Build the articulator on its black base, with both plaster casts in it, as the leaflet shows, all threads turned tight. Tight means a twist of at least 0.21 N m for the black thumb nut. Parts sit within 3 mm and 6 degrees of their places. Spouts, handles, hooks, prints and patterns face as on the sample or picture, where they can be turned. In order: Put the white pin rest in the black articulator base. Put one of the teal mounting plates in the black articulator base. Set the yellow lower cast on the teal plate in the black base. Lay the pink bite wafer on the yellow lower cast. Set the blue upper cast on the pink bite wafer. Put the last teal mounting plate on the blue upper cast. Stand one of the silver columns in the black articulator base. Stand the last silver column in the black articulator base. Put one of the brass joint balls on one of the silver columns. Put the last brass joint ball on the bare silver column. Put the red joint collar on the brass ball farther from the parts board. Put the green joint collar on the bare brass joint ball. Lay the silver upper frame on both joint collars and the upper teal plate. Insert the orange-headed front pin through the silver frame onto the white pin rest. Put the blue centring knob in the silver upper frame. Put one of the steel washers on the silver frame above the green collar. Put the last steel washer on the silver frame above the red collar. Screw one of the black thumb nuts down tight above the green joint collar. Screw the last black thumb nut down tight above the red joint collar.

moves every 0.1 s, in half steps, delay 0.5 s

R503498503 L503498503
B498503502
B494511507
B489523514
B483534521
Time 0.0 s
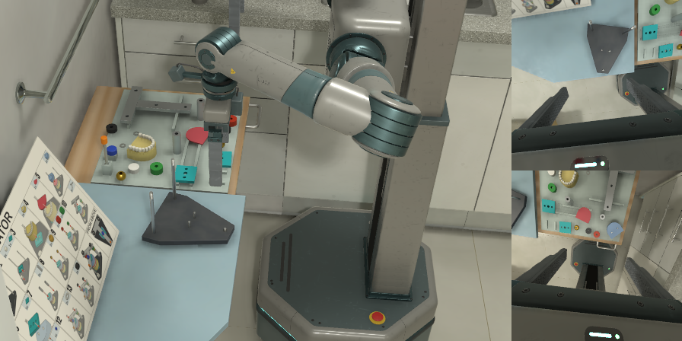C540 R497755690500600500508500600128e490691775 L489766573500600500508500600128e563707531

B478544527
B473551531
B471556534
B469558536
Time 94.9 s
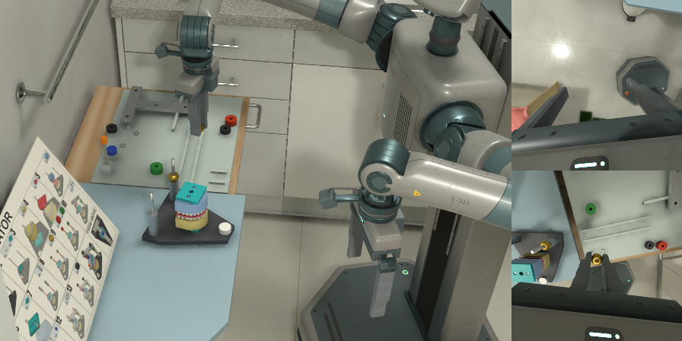C540 R475793633501600501543499590022e492730715 L555766492500600500482500598128e637708470

R447492371
R452500380
R458506398
R470514427
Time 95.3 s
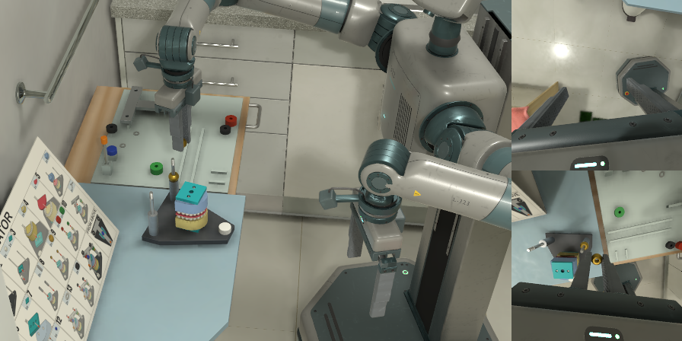C540 R466788610501600501543499590022e488727692 L555766492500600500482500598128e638708471

R479518453
R488516480
hold
hold
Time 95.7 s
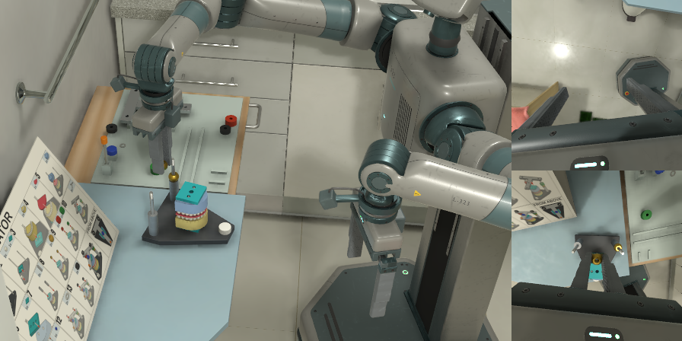C540 R457786588501600501543499590022e489727666 L556766492500600500482500598128e638708471

hold
hold
hold
hold
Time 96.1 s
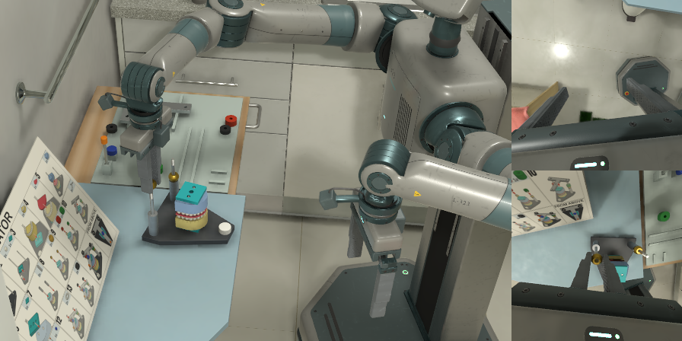C540 R453788577500600500543499590022e492729653 L556766492500600500482500598128e637707471

hold
R505498504
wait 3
R503500503
R503502503
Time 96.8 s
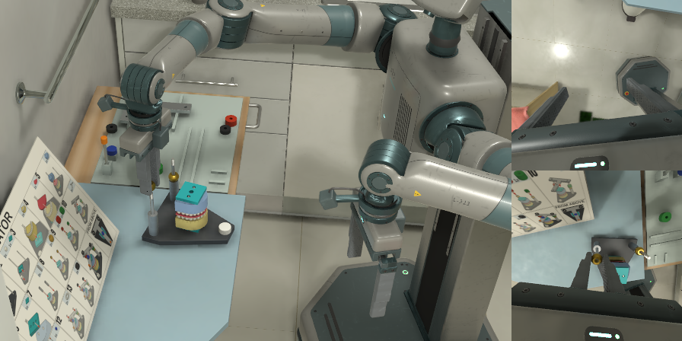C540 R452789577500600500543500590022e492730653 L556766492500600500482500598128e638708471

R503508503
R502514504
R502518504
R502518504
R502518501
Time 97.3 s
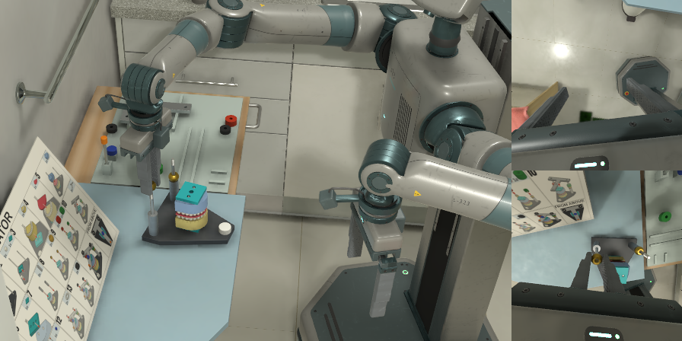C540 R453789577500600500543500590022e492730653 L556766492500600500482500598128e638708471

R502518501
R502518501
R502516504
hold
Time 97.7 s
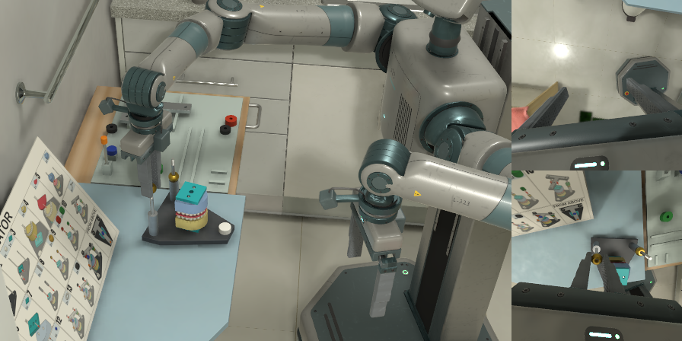C540 R453791577500600500543500590022e491731653 L556766492500600500482500598128e638708471

hold
hold
hold
R502514501
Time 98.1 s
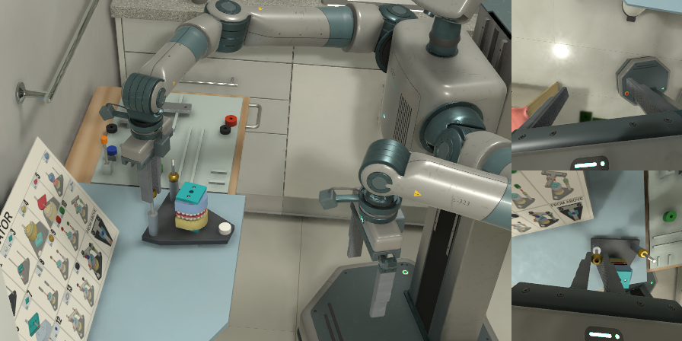C540 R453795577500600500543500590022e491733654 L556766492500600500482500598128e638708471

R502532501
R503546503
R503548503
R503538503
R502528501
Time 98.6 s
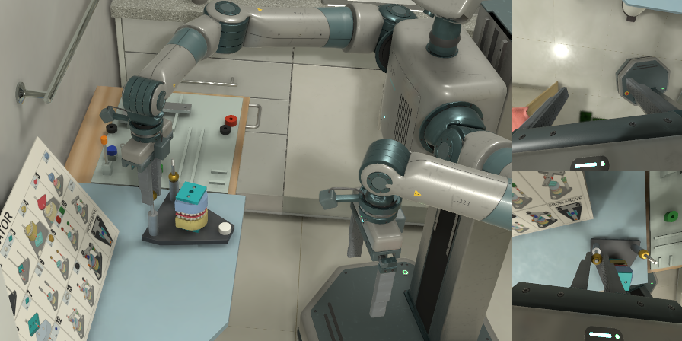C540 R453796578500600500543500590022e491734654 L556766492500600500482500598128e638708471

R502516501
R502508504500500500511
hold
R502498504
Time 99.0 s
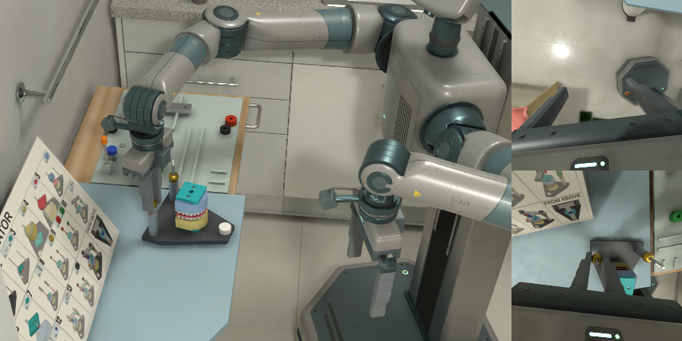C540 R453803577500600500543500590022e490737654 L555766492500600500482500598128e638708471

hold
hold
hold
R502466501
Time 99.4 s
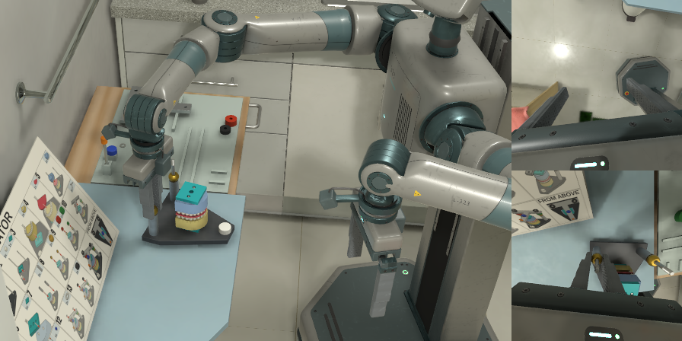C540 R453807577500600500543500590028e490740654 L556766492500600500482500598128e638708471

R503432503
R505394507
R508380518500502500500
R519390548500508500500
R531416584500516500500
R542452614500520500500e486462627
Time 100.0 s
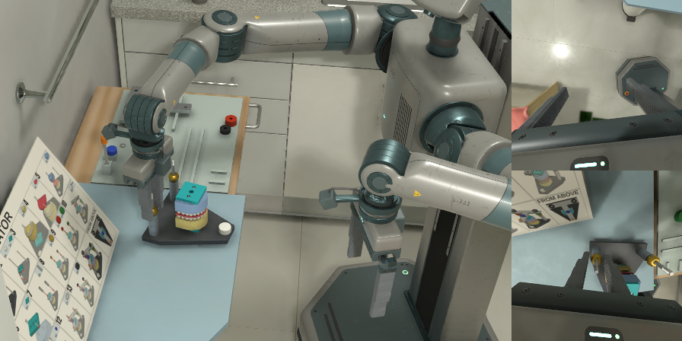C540 R453806578500600500543500590033e490739654 L556766492500600500482500598128e638708471

R547478630498522499500e487476644
R552500634498522499500
R552514634500522497511
R553522632501522498500
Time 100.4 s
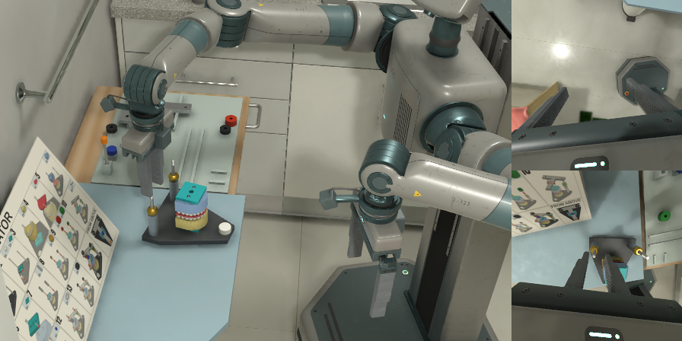C540 R454788580500600500544500590033e491729657 L556766492500600500482500598128e638707471

R551528631501522498500
R551532631501522498500
R549538631500522497500
R549540631500522497500e531522627
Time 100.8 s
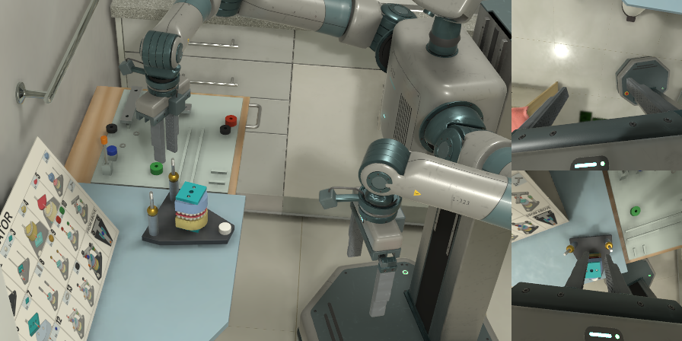C540 R461782600499600500555501584033e489724680 L556766492500600500482500598128e638707471

R550544629500522497500e538522625
R550546627501522498500
R551548625501520498500
R550552624501520498500
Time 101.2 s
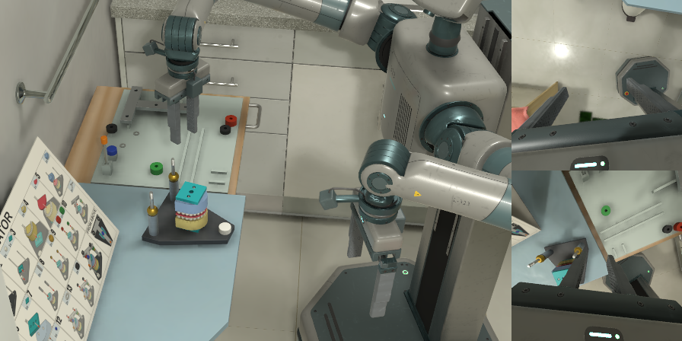C540 R469786621499600500565501576044e490725704 L556766492500600501482500598128e638708470

R547554624501522498500
R545556623501522498500
R545558620501522498500
R545564617501522498500e579542602
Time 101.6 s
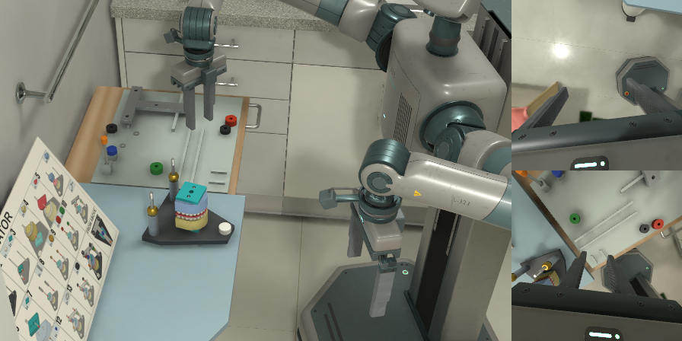C540 R477794643499600499574501567044e496729726 L556766492500600500482500598128e638708470

R544568611500520500500e582540591
R539568596500518500500e577534579
R532564580500516500500
R521552552500512500500
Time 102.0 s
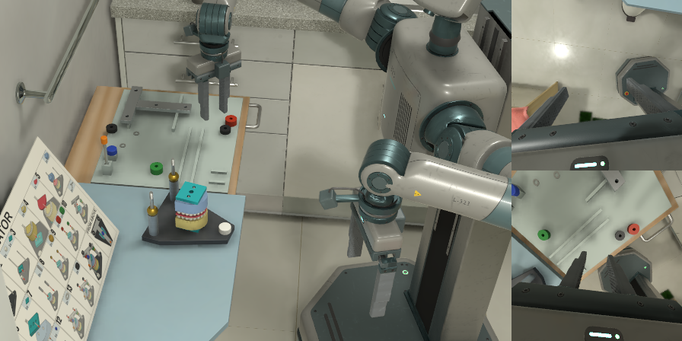C540 R485803664499600500582501557044e507736746 L556766492500600500482500598128e637708470

R512540532
R507522514
R503510505
hold
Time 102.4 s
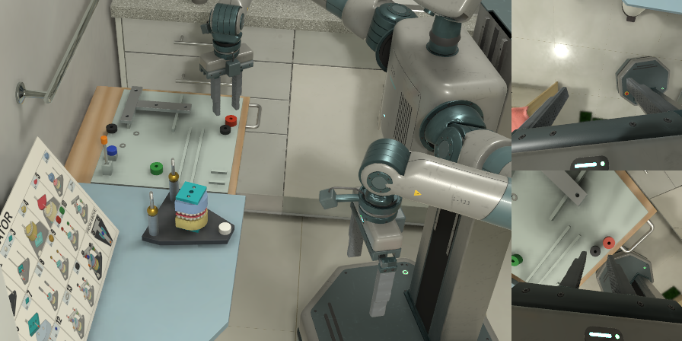C540 R492814683500600500588500547044e521743763 L556766492500600500482500598128e637708470

hold
hold
hold
hold
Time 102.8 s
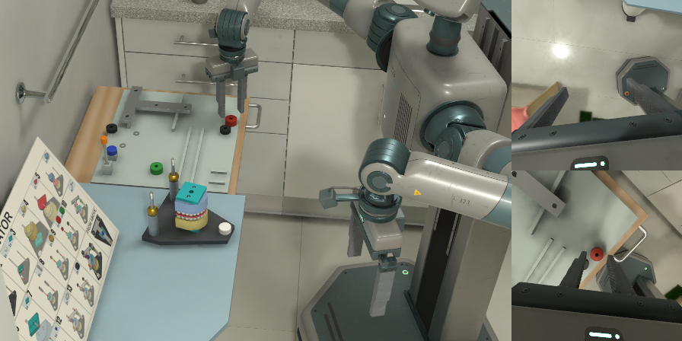C540 R494822690500600500591500542044e527747768 L556766492500600500482500598128e637708470

R500498497
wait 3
R502500501
hold
hold
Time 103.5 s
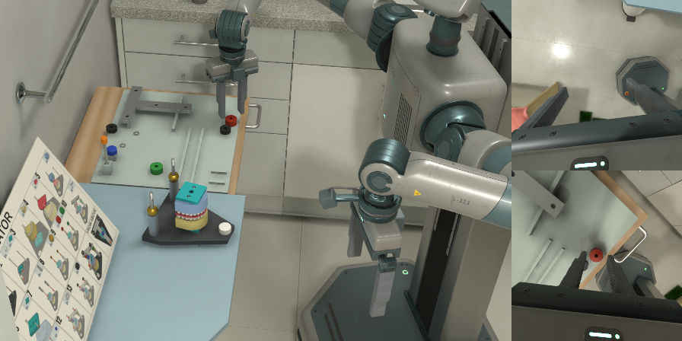C540 R494823690500600500591500542044e527747768 L556766492500600500482500598128e637708470

R502516501
R502530501500502500500
R502538501
R502534501
hold
R503510500
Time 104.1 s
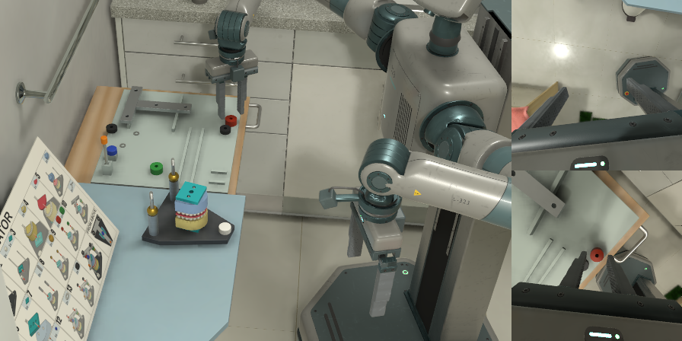C540 R494823690500600500591500542044e526747768 L556766492500600500482500598128e637708470

hold
R502500501500500500460
R502498501500500500460
R502498501500500500471
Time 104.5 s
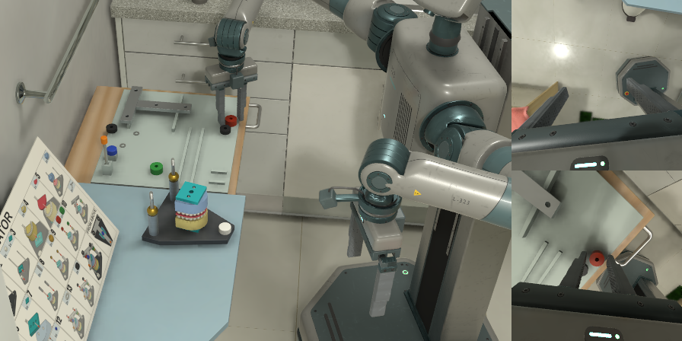C540 R494829690500600500591500541044e526749768 L555766492500600500482500598128e637708470

hold
hold
hold
R500476500
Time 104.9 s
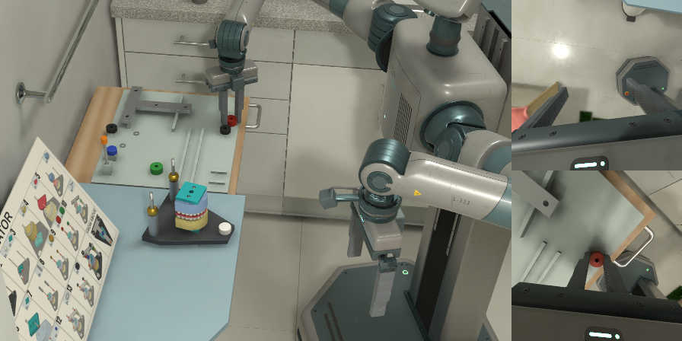C540 R494830690500600500591500541029e526750768 L556766492500600500482500598128e637708470

R498454496500498500500
R492424475500494500500
R483410449500488500500e456454460
R472406421500482500500
R464414401500478500500
R460426390500476500500
R458434383500474500500
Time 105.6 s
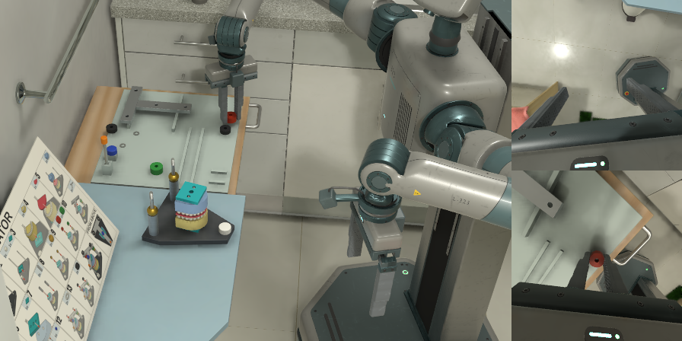C540 R494825689500600500591500542029e526749768 L555766492500600500482500598128e637708470

R458440380500474500500
R458444377499474502500e428460384
R456448376499476502500e435462382
R455452374499476502500e442464377
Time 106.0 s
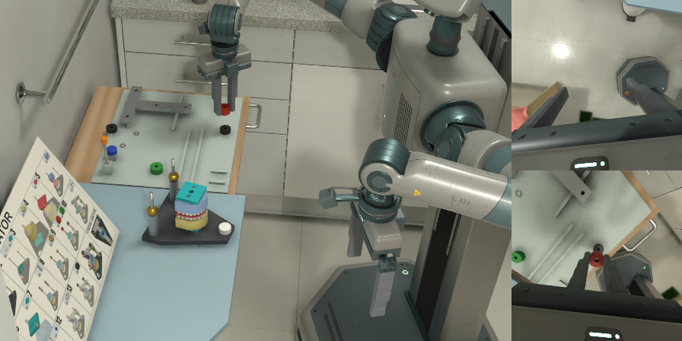C540 R489810676500600500586500551029e517741759 L555766492500600500482500598128e637708470

R455456374499476502500
R455460374499474502500
R455462374499474502500
R455464374499474502500
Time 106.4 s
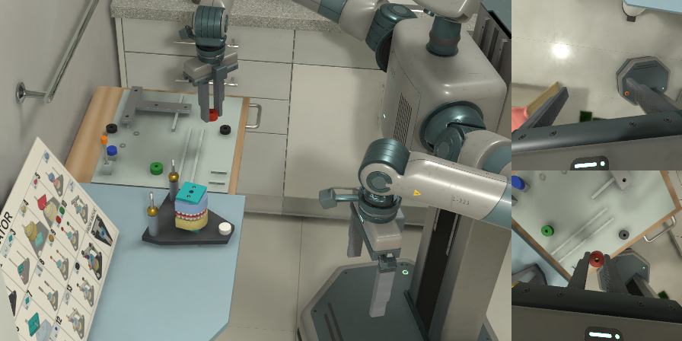C540 R481800656500600501577499564029e503735740 L555766492500600500482500598128e637708470

R453466373499476502500
R453470373499476502500
R452472372499476502500
R452476372499474502500
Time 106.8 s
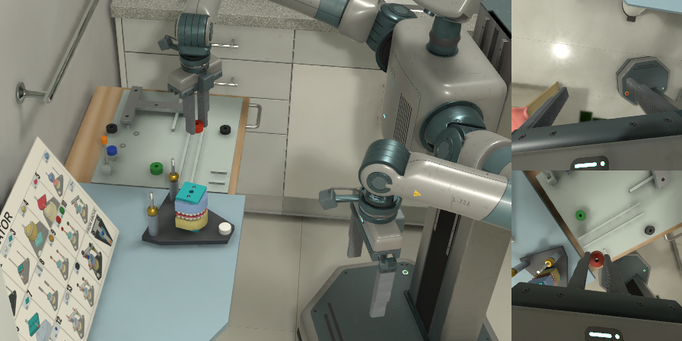C540 R473793634501600501567499574029e493729719 L556767492500600500482500598128e637708470

R453482370497474503500e504496348
R455488374497476503500e512498347
R458500386499478504500
R464508404499482504500
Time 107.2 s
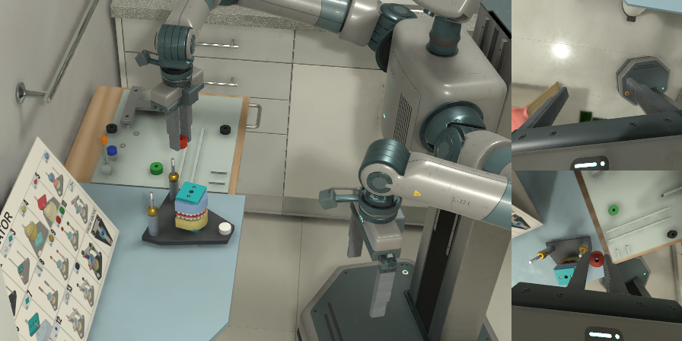C540 R465788612501600501555499583029e488727696 L556766492500600500482500598128e638708470

R473518433500486503500
R483522462499492502500
R492518485499496502500
hold
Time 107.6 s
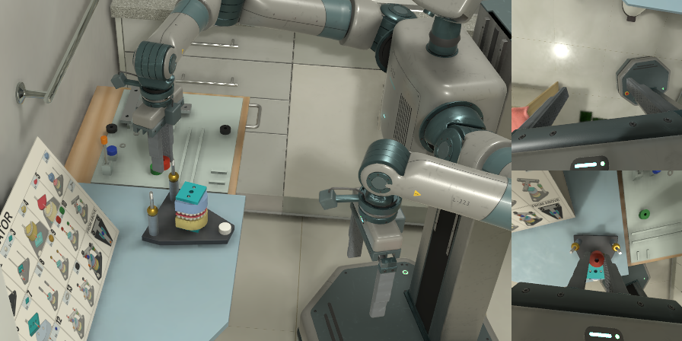C540 R457785589501600500543499591029e489726671 L556766492500600500482500598128e638707471

hold
hold
hold
hold
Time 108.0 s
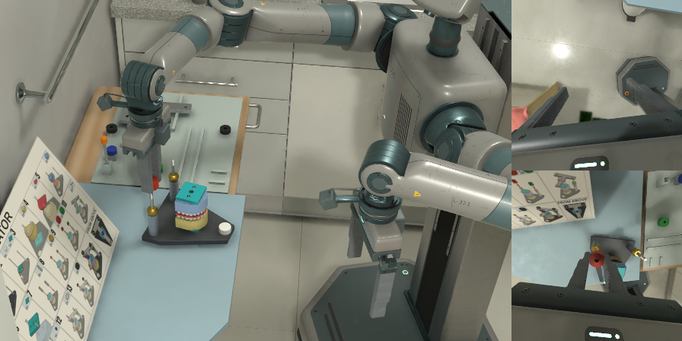C540 R453788577501600501535499594029e492729653 L556767492500600500482500598128e637707471

hold
R503498505
hold
hold
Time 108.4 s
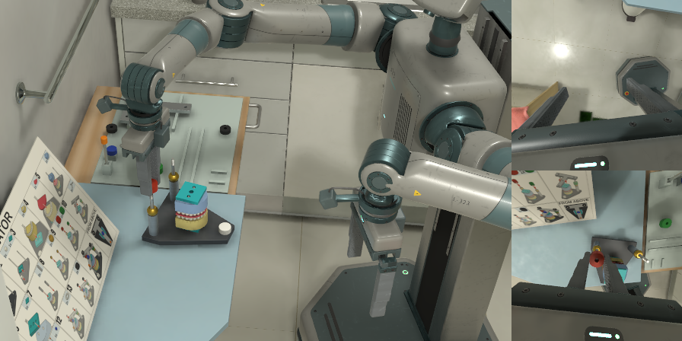C540 R452789577500600500535500594029e492729653 L556766492500600500482500598128e638707471

hold
hold
R503500503
R503504503
R503510503
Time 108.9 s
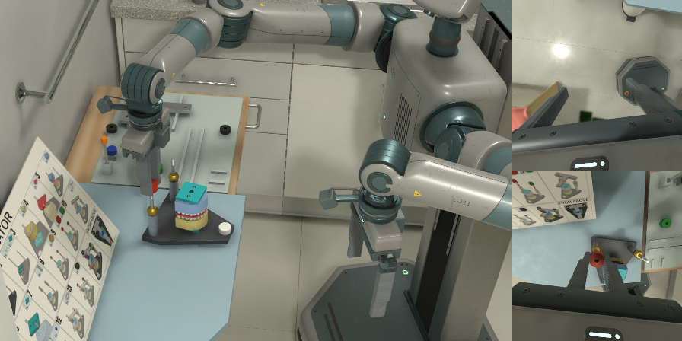C540 R453789577500600500535500594029e492729653 L556766492500600500482500598128e638707471

R502514501
R502518501
R502518501
R503518503
R502518504
R502518504
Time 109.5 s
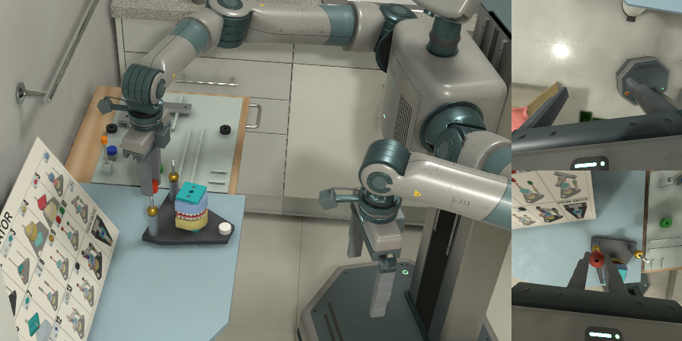C540 R453790577500600500535500594029e491730653 L556766492500600500482500598128e638707471

R502516504
hold
hold
R502500501
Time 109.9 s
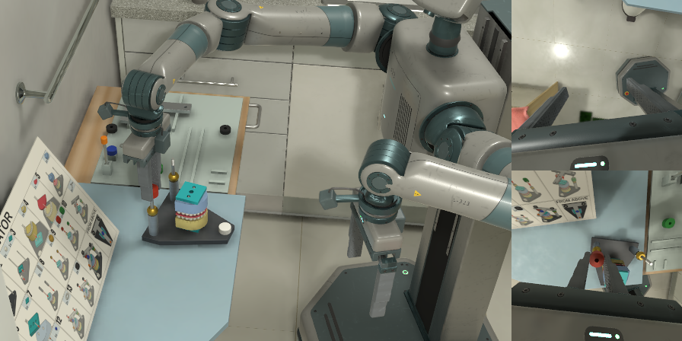C540 R453793577500600500535500594029e491732653 L556766492500600500482500598128e638707471

hold
hold
hold
R502512504
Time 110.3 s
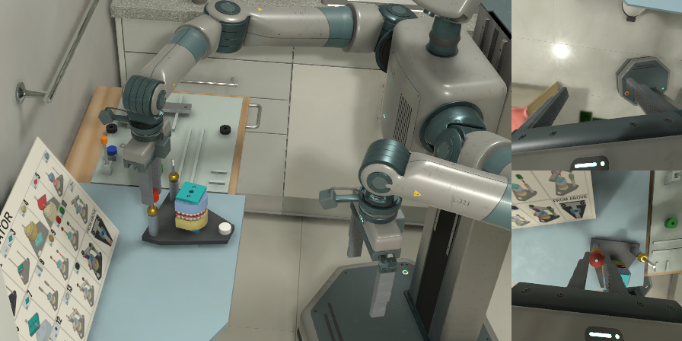C540 R453796577500600500535500594029e491733654 L556766492500600500482500598128e638707471

R502526504
R502534504
R502530501
R503518503
R503508503500500500512
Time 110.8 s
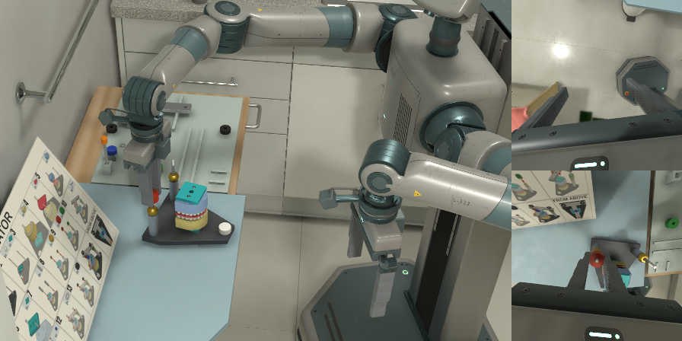C540 R453796577500600500535500594029e491734654 L556766492500600500482500598128e638707471

hold
hold
hold
hold
